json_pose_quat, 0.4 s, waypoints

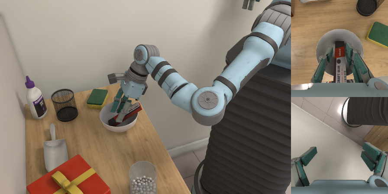R 252 -289 225, 0 0 -100, 0 100 0, 120. L 378 513 58, 26 35 -90, 80 -60 0, 38. Camera -102 968 653, 49 -61 -63, -79 -62 -1
{"right": {"position": [0.252, -0.289, 0.225], "rotation": [0.000, 0.000, -1.000, 0.000], "gripper": 0.120}, "left": {"position": [0.378, 0.513, 0.058], "rotation": [0.100, -0.871, -0.437, -0.199], "gripper": 0.038}}

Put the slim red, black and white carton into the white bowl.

{"left": {"position": [0.377, 0.511, 0.065], "rotation": [0.100, -0.871, -0.437, -0.201], "gripper": 0.045}}
